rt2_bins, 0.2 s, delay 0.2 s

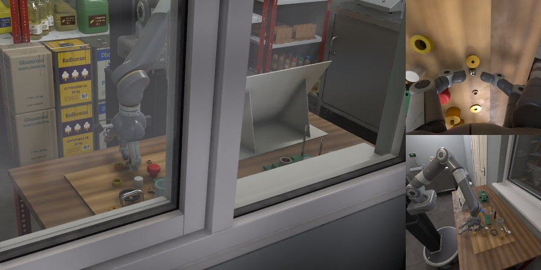R 468 -310 845, -10 2 -99, -98 16 10, 28, tips 0 -27 158, 30 125 157, 0 25 160, -30 121 160. Base. Camera 1800 -945 1641, -75 51 -43, 54 84 6

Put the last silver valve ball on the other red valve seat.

0 128 128 128 128 128 128 210 128 129 128 128 128 128 128 127 128 128 128 128 128 128 128
